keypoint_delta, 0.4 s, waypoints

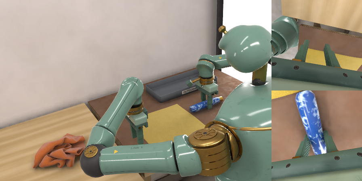R 263 789 1309, 1 100 0, -44 1 90, 35. L -62 699 961, 0 100 1, -43 -1 90, 40. Base. Camera 1653, -5 46 89, 100 10 0

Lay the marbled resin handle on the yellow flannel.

R495439495496501508504501490 L500500500
